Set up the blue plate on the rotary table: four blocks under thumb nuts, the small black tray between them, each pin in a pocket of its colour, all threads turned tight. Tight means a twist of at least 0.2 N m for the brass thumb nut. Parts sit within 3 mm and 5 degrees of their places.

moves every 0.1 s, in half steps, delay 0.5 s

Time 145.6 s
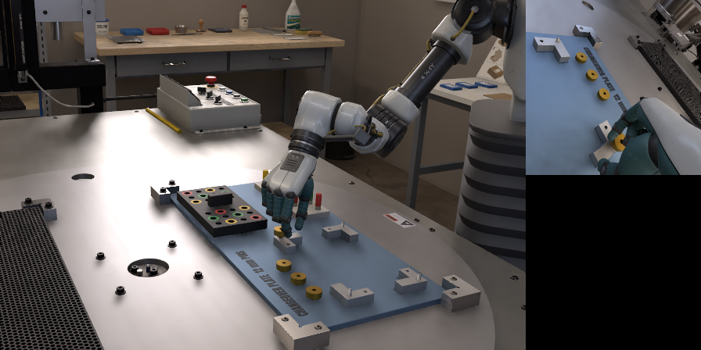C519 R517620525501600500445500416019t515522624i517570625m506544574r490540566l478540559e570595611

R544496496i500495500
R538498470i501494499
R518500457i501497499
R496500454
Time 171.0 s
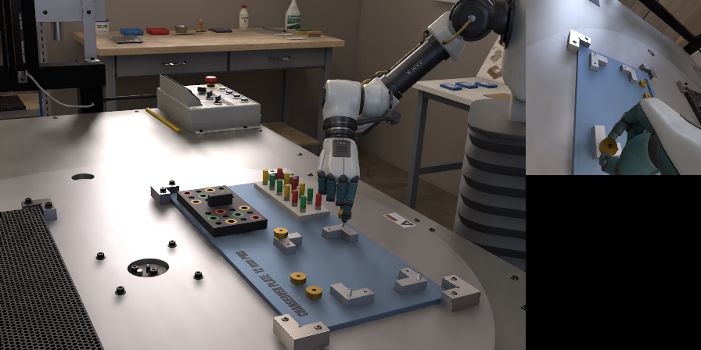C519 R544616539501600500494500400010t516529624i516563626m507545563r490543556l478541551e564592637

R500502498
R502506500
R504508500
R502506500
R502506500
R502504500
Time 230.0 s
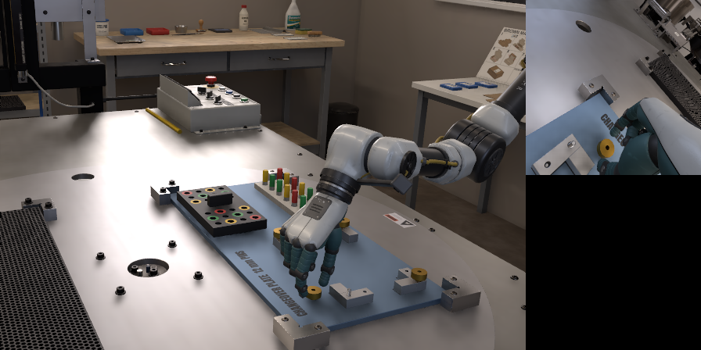C519 R525623478500600500432500426020t515522625i515572625m506543574r490540566l479539560e603586545

Rt500505500i500496500
hold
Rt500505500i500496500
Rt500505500i500496500
Rt500505500i500496500
Rt500505500i500496500
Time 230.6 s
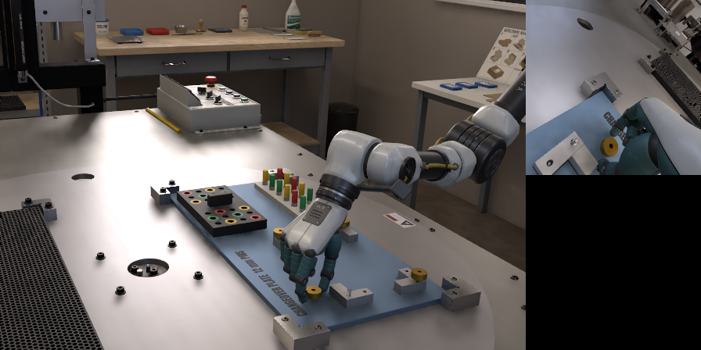C519 R525624478500600499432500426020t515522625i515571625m506543574r490540566l479539560e603586545

Rt500501500i500499500
Rt500506498i500494498r500500499l500500499
Rt501511497i502489497m500500497r500500497l500500497
Rt501514495i502486496
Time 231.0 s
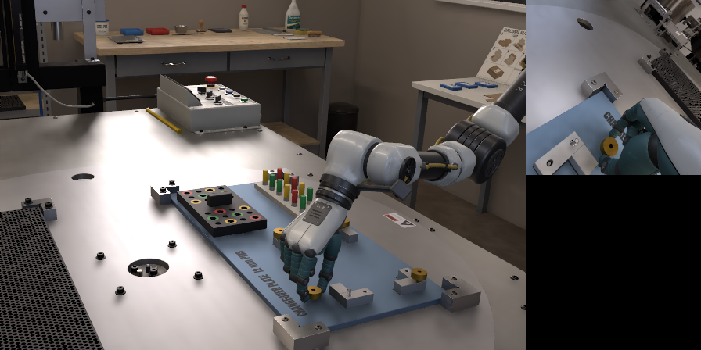C519 R525624478500600499432500426011t515529625i515567625m506543574r490540566l479539560e603586545

R504488500m501500497r500500497l501500497
R504476500t501514496m501500497r500500497
R510460498500492500500i502486496m500500497r500500497l501501498
R520448495500478500500m500500497r500500497l500500498
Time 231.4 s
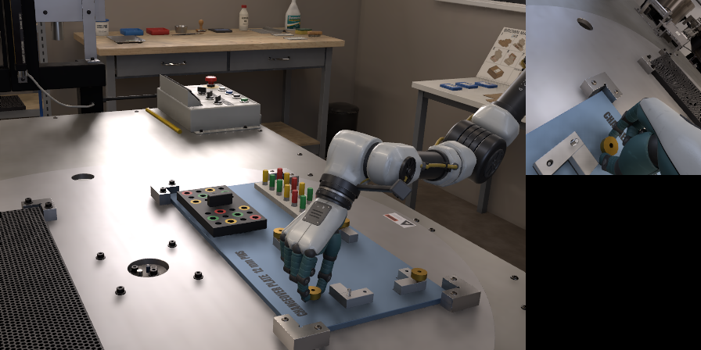C519 R525624478500600499432500426009t515530624i515565625m506543573r490540565l479539558e603586545

R539452490500466500500
R559470483500458500500m500500497r500501497l500500498
R565492483500460500500
R555504485498470500500
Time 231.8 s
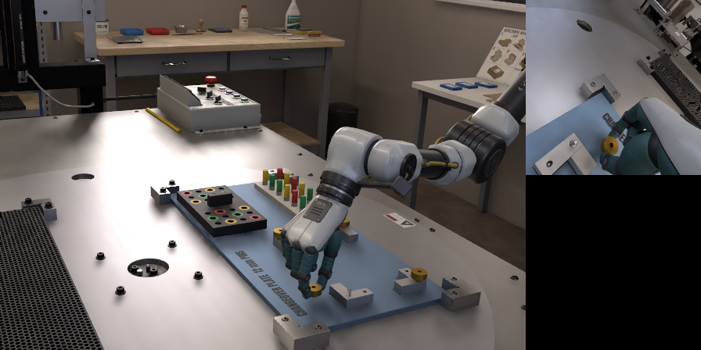C519 R526621477500600499433500425008t515531624i516565625m507543569r491540561l479540555e603585545

R532506492498484500500m500501498r499501499l500501499
R516502497
hold
Rm500501499r500501499l500501499
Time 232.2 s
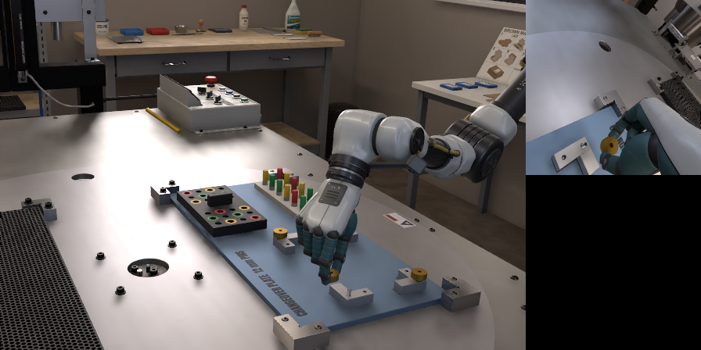C519 R535615475500600499454499411008t515531624i516565625m507543565r491541558l479540553e603587547

hold
hold
hold
R502498502
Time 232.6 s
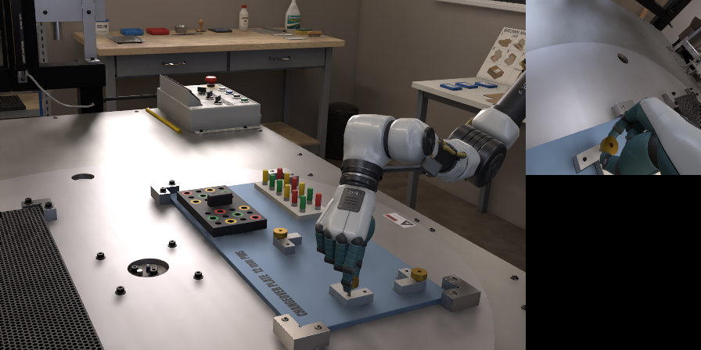C519 R539617473500600499460499408009t515531624i516565625m507545563r490542557l478541551e605589548

R502500502
R502504502
R504504500
R504506500
R504506500
R504504502
R504500500
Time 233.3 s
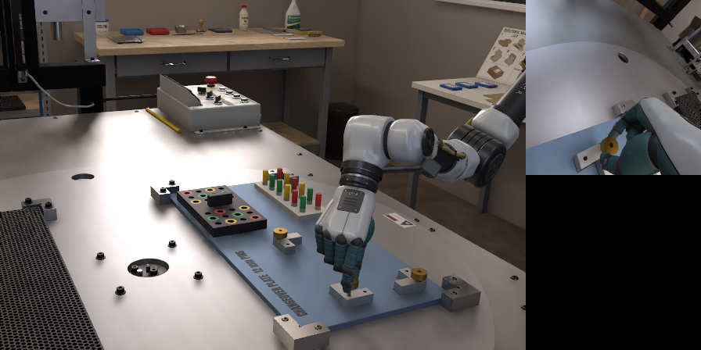C519 R538617474500600499460499408009t515531624i516565625m507545563r490542556l478542551e605589548

hold
hold
Rt501507498i501493498
Rt501500500i500500501
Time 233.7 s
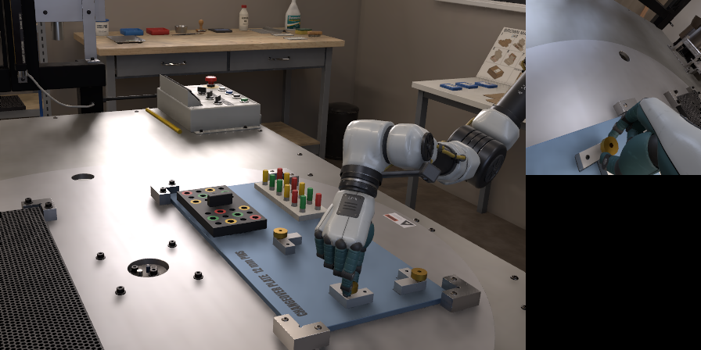C519 R538619474500600499460499408009t515531624i516565625m507545563r490542556l478542551e605589548

Rt500498500i500502500
Rt500496500i500504500
Rt500493500i500506500m500499503r500499502l500499501
Rm500499507r500497503l501497503
R502496502i500502500m500498507r500499506l501498505
Rm500500506r500500504l500499503
R504496506m500500505r500499503l500500502
R505496512502500500500r500499503l500500502
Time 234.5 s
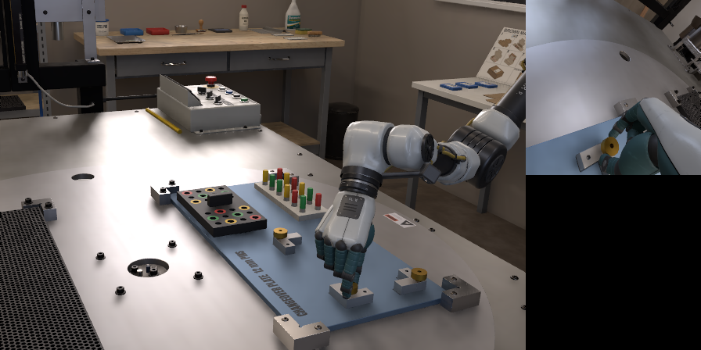C519 R539619473500600499460499408013t515528624i516567625m507545563r490542556l478542551e605589548

R503498522r500500502
R493498530r500500502l501500502
R490498536i499499500r500500502
R498496542i499495499r500501502l500500502
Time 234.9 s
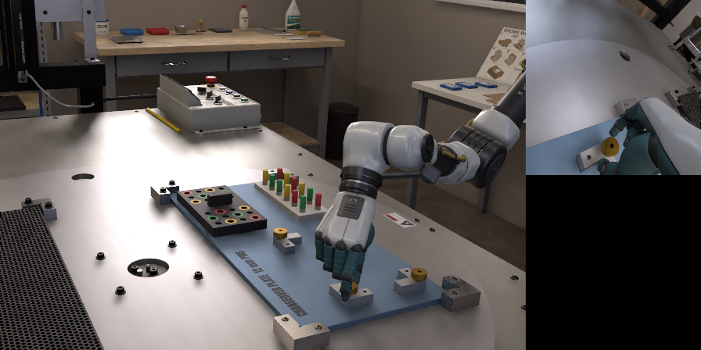C519 R539620473500600499460499408020t515522624i516571626m507543570r490540561l479539555e605589548

R516498541i500493499
R539496530i501492499l500500501
R548496504i501492499
R545496478i501494499
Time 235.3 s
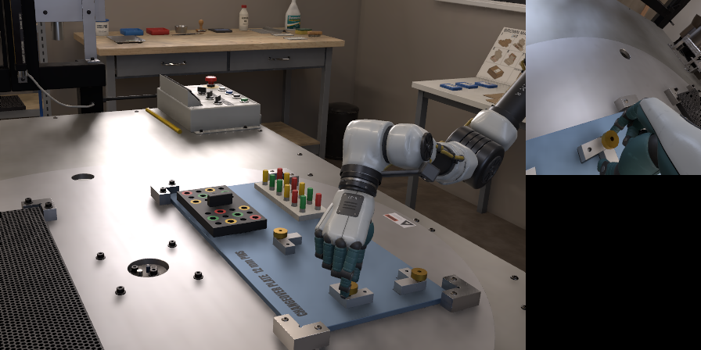C519 R538620477500600499460499408022t515522624i515576626m507543574r490539565l479539558e604590553

R526498459i501499500
R500498456i500503501
R480498467i500504501
R467496482i499505501
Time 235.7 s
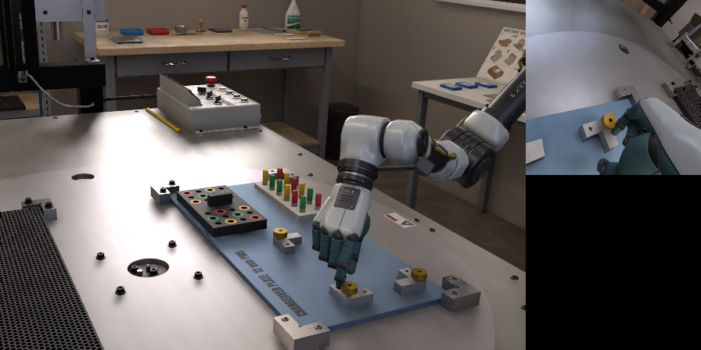C519 R540619484500600499460499409020t515522624i514571625m507543574r490540566l479539559e605594560

R462496502i499507501
R463496522i498507501
R476496537
R498496544i499497499
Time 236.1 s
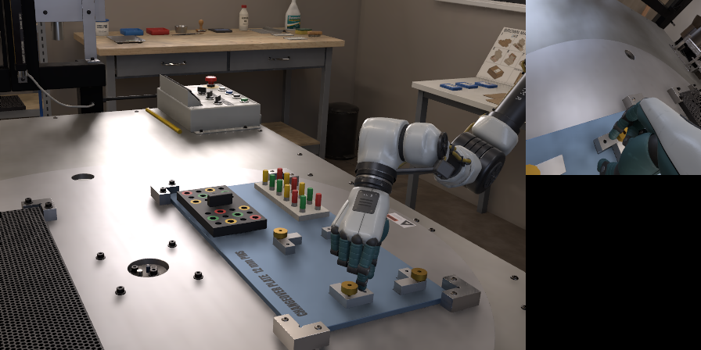C519 R545620478500600499460500408018t515522624i516566625m507543574r490540566l479539559e607594554

R520494539i500496499
R539496526i500496499
R546496502i501495500
R545496476i501495500
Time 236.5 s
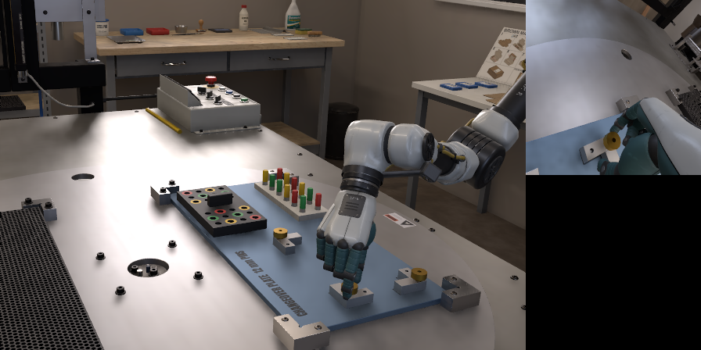C519 R538620477500600500460500408022t515522624i515576626m507543574r490540566l479539559e603590553

R528498459i501498500
R502498454
R480498465i500503501
R465498480
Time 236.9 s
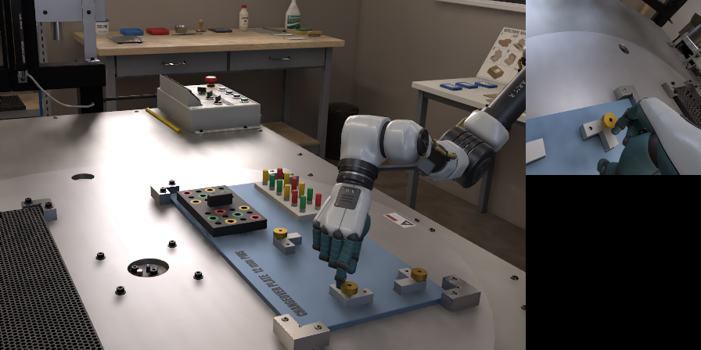C519 R539620484500600499460499409022t515522624i514575625m507543574r490540566l479539559e604593559

R462498502i499507501
R463496522i498507501
R476496537
R496494544i499497499
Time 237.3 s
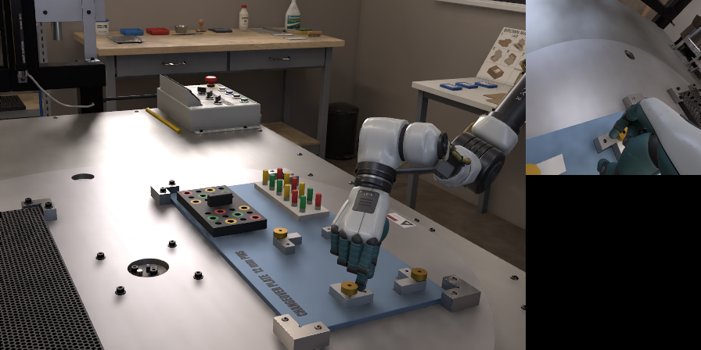C519 R545620477500600500460500408017t515522624i516565624m507543574r490540566l479539559e607593552

R518494539i499496499
R539496526i500495499
R546496502i501496500
R543498478i501495500
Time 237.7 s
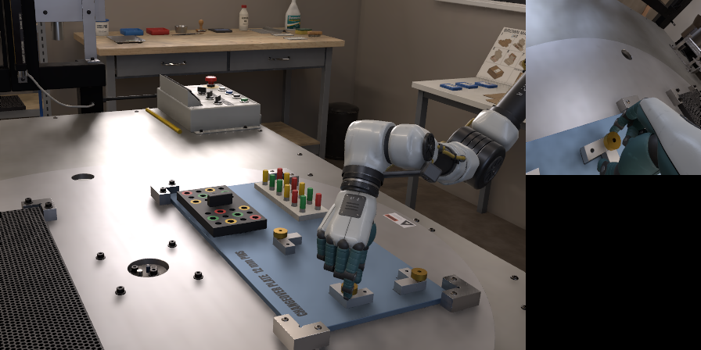C519 R539620476500600499460500408022t515522624i515576626m507543574r490540566l479539559e604590551

R526498459
R502498454
R480498465i500503500
R465498480i499506501
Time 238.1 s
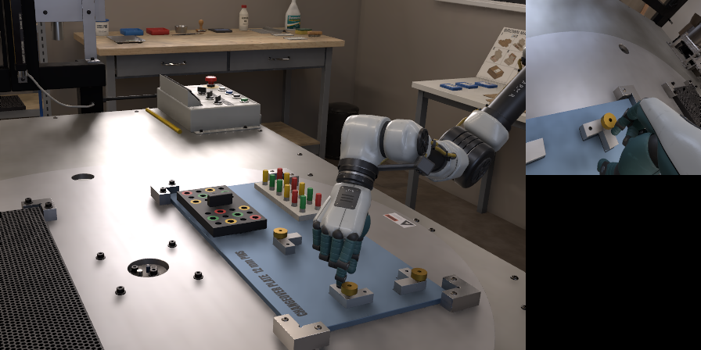C519 R540620484500600499460499409021t515522624i514573625m507543574r490540566l479539559e605594560

R462496500i499508501
R461494522502502502500i498509501
R474496537i498503500
R494496544
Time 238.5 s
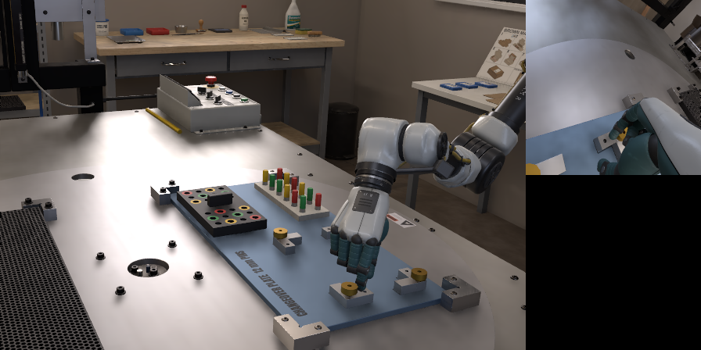C519 R545620477500600499460500408017t515522624i516564624m507543574r490540566l479539559e607593552

R518496539i500496500
R539496526
R546496504i501495499
R543496478i501494499
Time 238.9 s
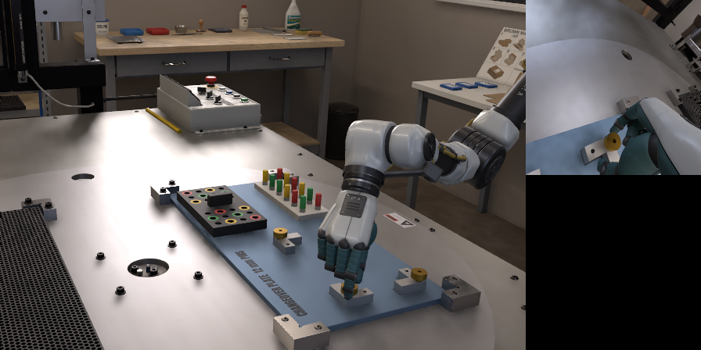C519 R538620477500600500460500408023t515522624i515577626m507543574r490540566l479539559e604590552

R528498459i501498500
R502498454
R480498465
R465496480i499505501
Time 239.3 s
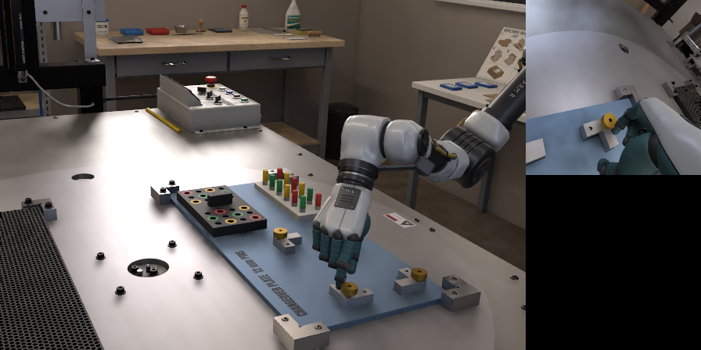C519 R540620484499600500459500409022t515522624i514574626m507543574r490540566l479539559e605594560

R462496500i499507501
R461496522i498508501
R474496537i498503500
R494496544i499498500
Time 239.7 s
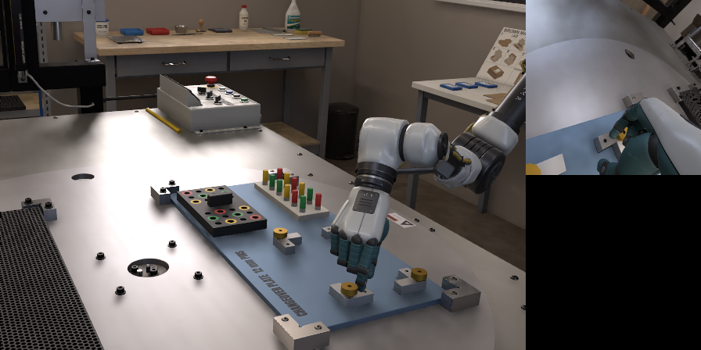C519 R545620477500600500460500408017t515522624i516565624m507543574r490540566l479539559e607593552

R518494539i500495499
R539496526i500494499
R546496504i501495499
R543498478
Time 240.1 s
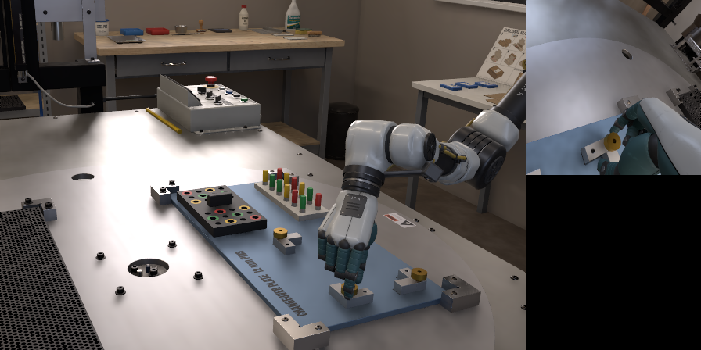C519 R539620476500600500460500408022t515522624i515576626m507543574r490540566l479539559e604590551

R524498459i501499500
R500496456i500501501
R480498467
R467496482i499505501
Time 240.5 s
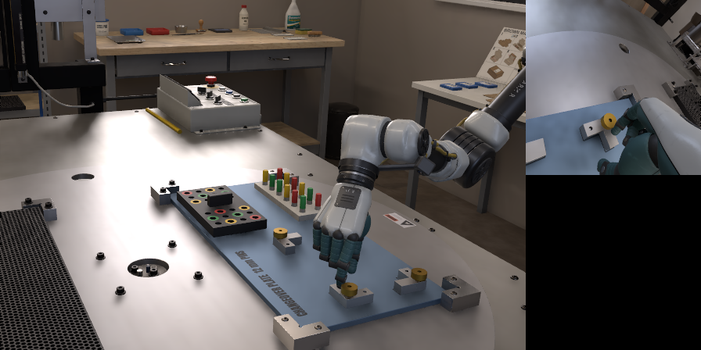C519 R541619484500600500459500409021t515522624i514573625m507543574r490540566l479539559e605594560

R464496490i499507501
R468496490i498508501
R483498489i498503500
R496496492i499500500
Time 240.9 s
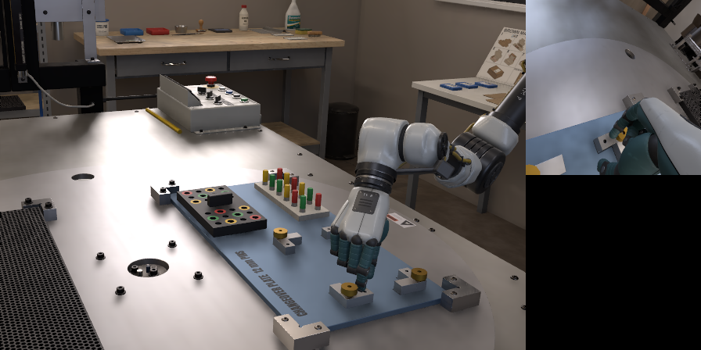C519 R545620477500600500460500408017t515522624i516565624m507543574r490540566l479539559e607593552

Ri500498500
hold
hold
R508498510
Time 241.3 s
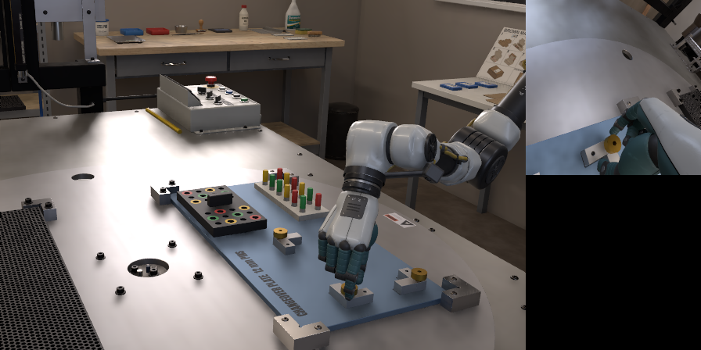C519 R538620474500600500460500408021t515522624i515573626m507543574r490540566l479539559e605589548

R509498520
R501496530
R490494532
R492496538i500496499
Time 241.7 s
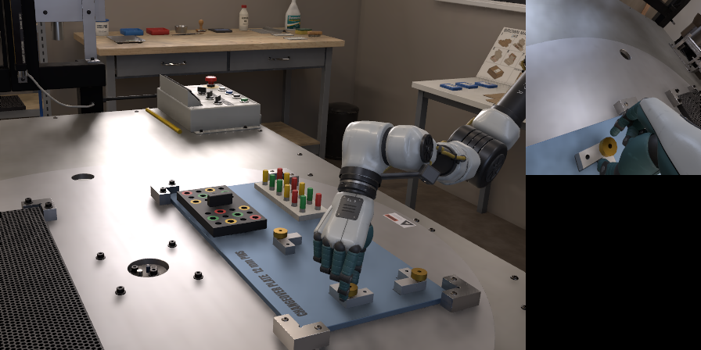C519 R538620473500600500460500408021t515522624i515572626m507543574r490540566l479539559e605589547

R506496542i501493499
R528496535i501491499
R545496520i502490499
R548496492i502491499
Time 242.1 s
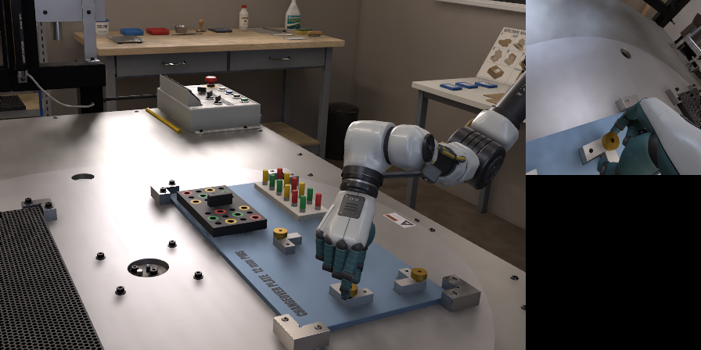C519 R539620477500600500460500408023t515522624i515576626m507543574r490540566l479539559e604590552

R536498468
R510496456i500502500
R490498459i499504501
R473496477
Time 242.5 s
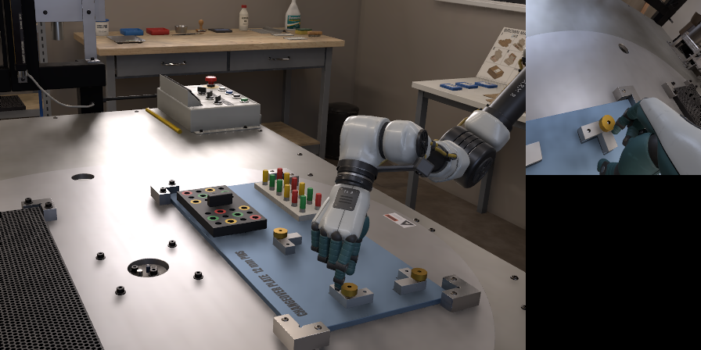C519 R540620484500600500459500409021t515522624i514573625m507543574r490540566l479539559e605594560

R467496488i499504501
R468496492i498506501
R477498489
R490498490
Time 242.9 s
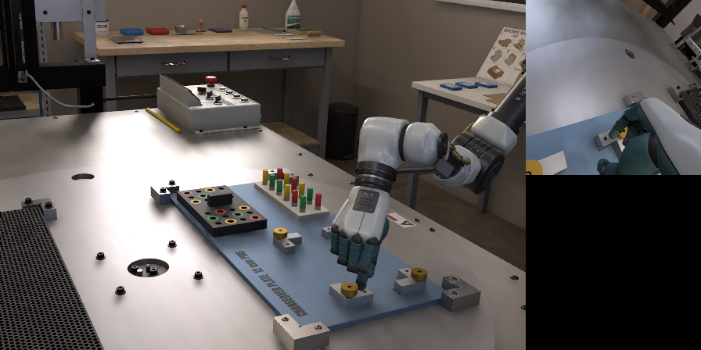C519 R545620478500600500460500408019t515522624i516568625m507543574r490540566l479539559e607594553

Ri500499499
hold
Ri500499500
Ri500499500
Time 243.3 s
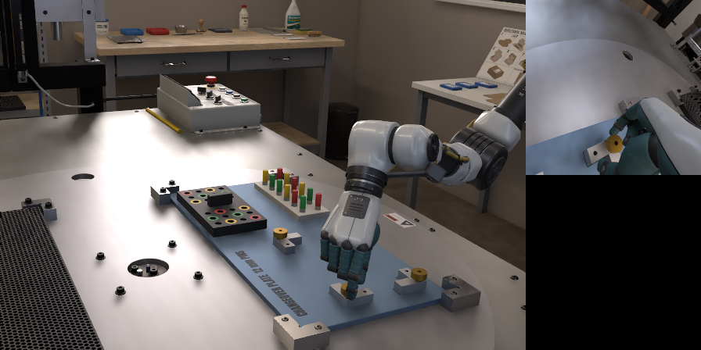C519 R539620474500600500460500408021t515522624i515573626m507543574r490540566l479539559e605589548

R504496506
R507496516
R505494526
R495494530
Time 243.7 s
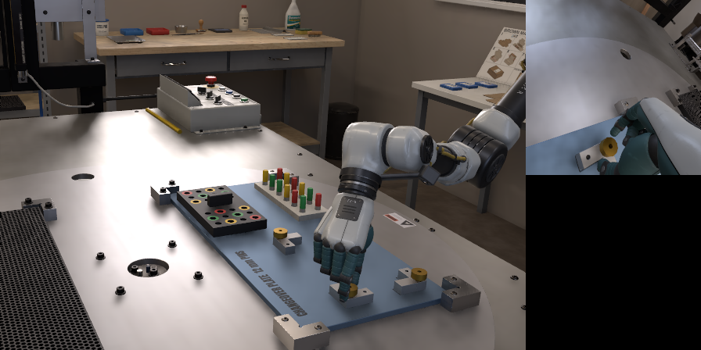C519 R538620473500600500460500408020t515522624i515572625m507543574r490540566l479539559e605589547

R490496536
R498496542i501494500
R516498541i501492499
R539498530i502490499
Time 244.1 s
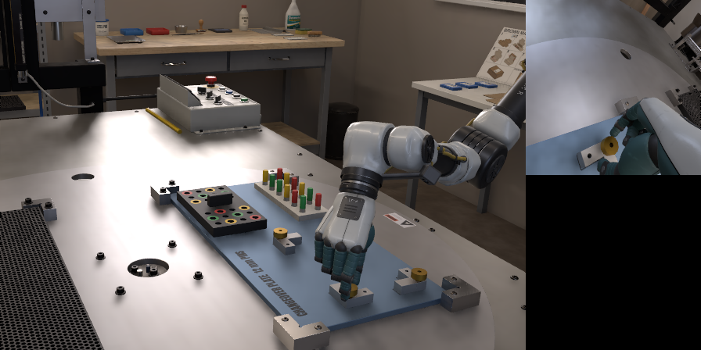C519 R539620475500600500460500408020t515522624i515572625m507543574r490540566l479539559e605590550

R550496506i502490499
R545496478
R524496461i500501500
R498498458i499504500
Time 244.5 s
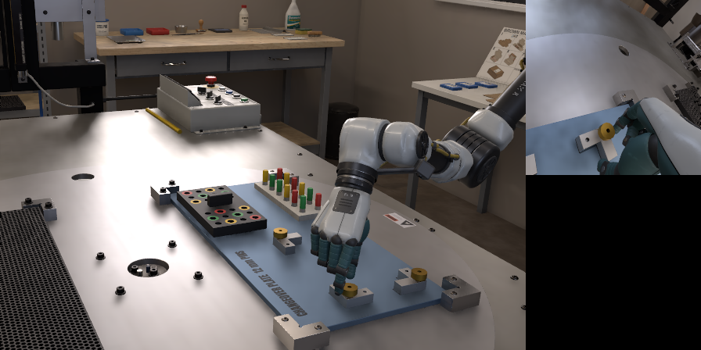C519 R537620480500600500460500408023t515522624i514578626m507543574r490540566l479539559e603591555

R479498469
R467496482
R466496490i499505501
R470496491i498506501
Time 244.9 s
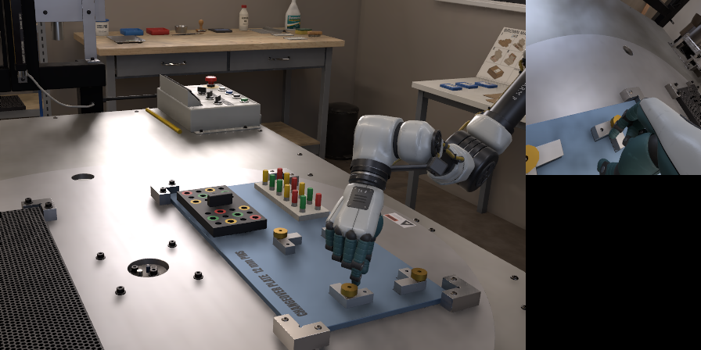C519 R545620482500600500460500408018t515522624i516567625m507543574r490540566l479539559e607595556

R485498489
R496496492i499500500
Ri500499500
Ri500498500
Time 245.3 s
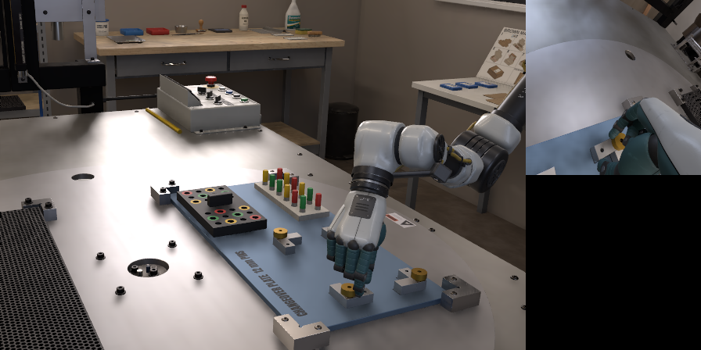C519 R543620475501600500460500408018t515522624i516567624m507543574r490540566l479539559e607592551

hold
R506496500
R524496503
R540496506
